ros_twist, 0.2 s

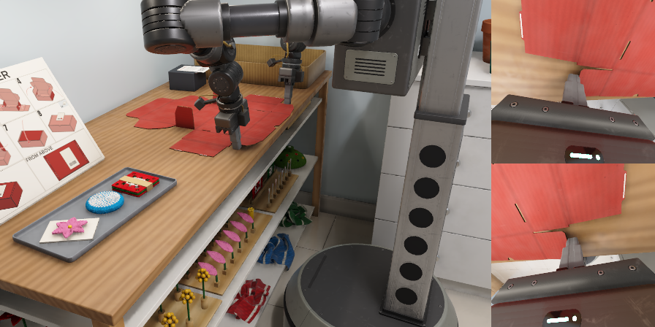R 388 -204 775, -1 23 -97, 1 -97 -23, 0. L 384 196 775, -1 -23 -97, 1 -97 23, 0. Base. Camera -152 1227 1283, 40 -81 -44, -90 -44 -1

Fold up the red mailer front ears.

right_twist: {linear: {x: 0.002, y: 0.031, z: 0.042}, angular: {x: 0.99, y: 0.00, z: 0.01}}
right_gripper: {position: 0.000}
left_twist: {linear: {x: 0.002, y: -0.031, z: 0.046}, angular: {x: -1.04, y: -0.03, z: 0.00}}
left_gripper: {position: 0.000}
cmd_vel: {linear: {x: 0.000, y: 0.000}, angular: {z: 0.00}}
